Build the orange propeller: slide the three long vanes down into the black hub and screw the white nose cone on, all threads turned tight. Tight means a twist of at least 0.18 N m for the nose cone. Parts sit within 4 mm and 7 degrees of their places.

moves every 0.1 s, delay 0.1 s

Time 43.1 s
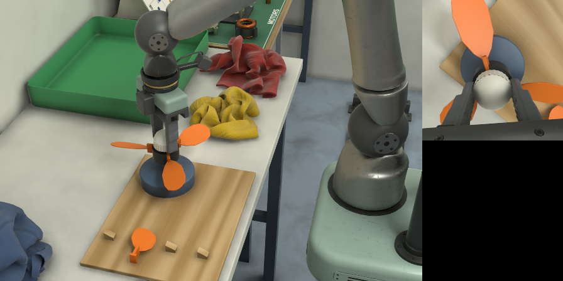C536 R476676490500600500546500411043e559584501

R500500500500554500500
R500500500500554500500
R500500500500554500500
R500500500500554500500
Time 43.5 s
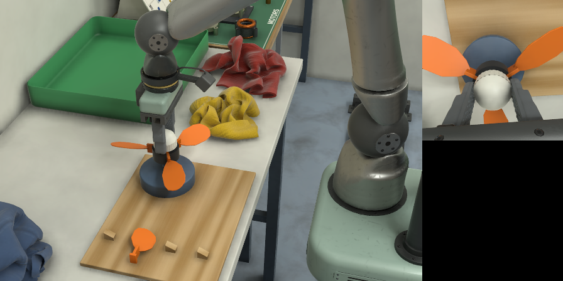C536 R476676490500600500466500406043e559584500

R500500500500555500500
R500500500500555500500
R500500500500554500500
R500500500500554500500
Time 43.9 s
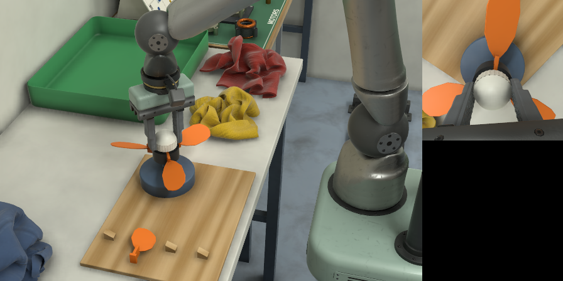C536 R476676490500600500407500463043e559584500

R500500500500555500500
R500500500500555500500
R500500500500554500500
R500500500500550500500
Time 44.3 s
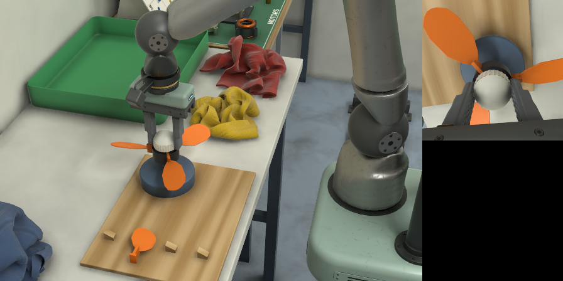C536 R476676490500600500415500553043e559584499

R500500500500531500500
R500500500500511500500
hold
hold
